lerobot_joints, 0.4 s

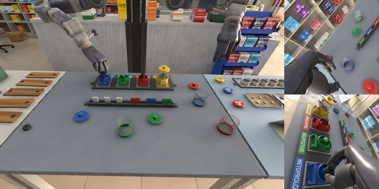R joints 80 76 -109 120 83 -47 -24, 353 -172 76, 0 -1 -100, 47 89 -1, 17, tips 15 31 124, 24 63 125, 6 64 125, -10 40 61, -21 39 55. L joints 95 87 -83 106 96 -62 -10, 425 373 203, 0 0 -100, -93 36 0, 29, tips 15 -25 125, 23 -69 126, 6 -69 125, -10 -40 66, -21 -39 60. Torso joints 567. Base. Camera 982 36 445, -77 1 -64, 0 100 2
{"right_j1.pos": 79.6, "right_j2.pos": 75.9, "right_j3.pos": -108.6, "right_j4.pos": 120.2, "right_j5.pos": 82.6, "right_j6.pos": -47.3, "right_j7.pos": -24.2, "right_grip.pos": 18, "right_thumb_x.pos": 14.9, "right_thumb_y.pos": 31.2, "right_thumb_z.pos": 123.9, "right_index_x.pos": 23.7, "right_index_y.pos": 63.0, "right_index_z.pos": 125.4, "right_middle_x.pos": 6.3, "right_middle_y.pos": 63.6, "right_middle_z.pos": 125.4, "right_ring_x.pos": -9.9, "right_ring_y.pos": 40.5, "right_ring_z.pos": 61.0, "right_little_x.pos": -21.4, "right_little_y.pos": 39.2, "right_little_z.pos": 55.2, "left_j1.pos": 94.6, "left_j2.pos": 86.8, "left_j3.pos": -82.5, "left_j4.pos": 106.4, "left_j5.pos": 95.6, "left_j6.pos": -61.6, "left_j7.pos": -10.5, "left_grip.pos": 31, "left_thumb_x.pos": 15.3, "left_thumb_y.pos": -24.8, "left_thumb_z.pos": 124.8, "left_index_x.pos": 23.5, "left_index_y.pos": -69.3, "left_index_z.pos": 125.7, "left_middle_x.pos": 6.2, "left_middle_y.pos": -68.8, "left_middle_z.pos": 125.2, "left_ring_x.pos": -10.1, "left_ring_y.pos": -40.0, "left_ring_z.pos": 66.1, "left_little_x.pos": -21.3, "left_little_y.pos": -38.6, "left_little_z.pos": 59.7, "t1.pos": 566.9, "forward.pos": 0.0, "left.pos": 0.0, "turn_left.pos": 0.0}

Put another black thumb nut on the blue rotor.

{"right_j1.pos": 85.3, "right_j2.pos": 58.4, "right_j3.pos": -112.4, "right_j4.pos": 133.0, "right_j5.pos": 33.4, "right_j6.pos": -65.2, "right_j7.pos": 32.9, "right_grip.pos": 3, "right_thumb_x.pos": 15.8, "right_thumb_y.pos": 39.0, "right_thumb_z.pos": 122.0, "right_index_x.pos": 22.7, "right_index_y.pos": 58.3, "right_index_z.pos": 123.9, "right_middle_x.pos": 6.2, "right_middle_y.pos": 59.0, "right_middle_z.pos": 122.8, "right_ring_x.pos": -9.9, "right_ring_y.pos": 41.1, "right_ring_z.pos": 57.4, "right_little_x.pos": -20.7, "right_little_y.pos": 40.8, "right_little_z.pos": 52.5, "left_j1.pos": 94.5, "left_j2.pos": 87.0, "left_j3.pos": -82.3, "left_j4.pos": 106.3, "left_j5.pos": 95.8, "left_j6.pos": -61.8, "left_j7.pos": -10.4, "left_grip.pos": 30, "left_thumb_x.pos": 15.5, "left_thumb_y.pos": -24.6, "left_thumb_z.pos": 124.6, "left_index_x.pos": 23.5, "left_index_y.pos": -69.4, "left_index_z.pos": 125.7, "left_middle_x.pos": 6.2, "left_middle_y.pos": -68.4, "left_middle_z.pos": 125.2, "left_ring_x.pos": -10.2, "left_ring_y.pos": -40.1, "left_ring_z.pos": 65.5, "left_little_x.pos": -20.9, "left_little_y.pos": -38.7, "left_little_z.pos": 59.4, "t1.pos": 565.4, "forward.pos": -0.2, "left.pos": 0.1, "turn_left.pos": 0.0}
